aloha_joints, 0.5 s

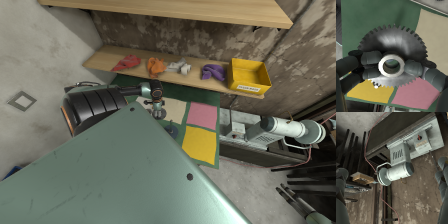R joints -27 76 141 32 -62 -31, 418 -326 1162, 57 1 -82, 0 100 1, 126, tips 0 -75 146, 12 74 147, -12 74 147. L joints -25 60 120 53 -82 -109, 321 399 1038, 0 -1 -100, 71 70 0, 28, tips 0 24 130, 12 -21 131, -12 -21 131. Torso joints 941. Base. Head 49 57. Camera 99 53 1689, 36 40 -84, 75 -66 0
[-0.431, 1.047, 2.100, 0.920, -1.436, -1.907, 0.22, 0.000, 0.024, 0.130, 0.012, -0.021, 0.131, -0.012, -0.021, 0.131, -0.474, 1.330, 2.461, 0.553, -1.078, -0.548, 1.00, 0.000, -0.075, 0.146, 0.012, 0.074, 0.147, -0.012, 0.074, 0.147, 0.941, 0.000, 0.000, 0.000, 0.848, 1.001]

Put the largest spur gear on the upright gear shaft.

[-0.277, 0.737, 2.103, 0.711, -1.703, -2.013, 0.10, 0.000, 0.010, 0.122, 0.012, -0.009, 0.125, -0.012, -0.007, 0.123, -0.481, 1.346, 2.460, 0.551, -1.067, -0.533, 1.00, 0.000, -0.075, 0.146, 0.012, 0.074, 0.147, -0.012, 0.074, 0.147, 0.941, 0.000, 0.000, 0.000, 0.847, 1.001]
